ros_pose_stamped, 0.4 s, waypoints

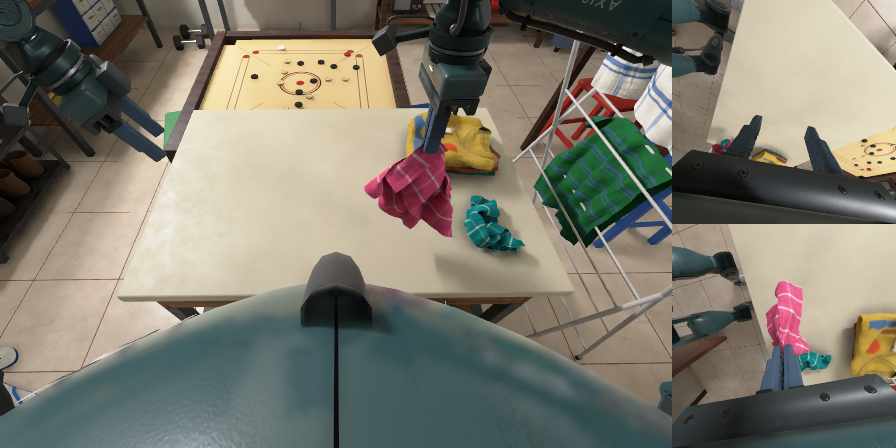R 465 -141 1044, -12 0 -99, 99 2 -12, 3. L 501 295 1018, 9 -39 -92, 93 37 -7, 60. Base. Head 0 55. Camera 102 0 1352, 57 0 -82, 0 -100 0
right_pose: {position: {x: 0.4649, y: -0.1415, z: 1.0435}, orientation: {x: -0.699, y: -0.713, z: 0.042, w: 0.043}}
right_gripper: {position: 0.0030}
left_pose: {position: {x: 0.5009, y: 0.2954, z: 1.0175}, orientation: {x: 0.543, y: 0.814, z: -0.141, w: 0.150}}
left_gripper: {position: 0.0600}
base: {forward: 0.0000, left: 0.0000, turn_left: 0.000}
head: {pan: 0.001, tilt: 0.961}

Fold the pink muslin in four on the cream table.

right_pose: {position: {x: 0.4573, y: -0.1132, z: 1.1039}, orientation: {x: -0.700, y: -0.714, z: 0.024, w: 0.025}}
right_gripper: {position: 0.0000}
left_pose: {position: {x: 0.4839, y: 0.2896, z: 1.0172}, orientation: {x: 0.581, y: 0.775, z: -0.174, w: 0.176}}
base: {forward: 0.0000, left: -0.0003, turn_left: 0.000}
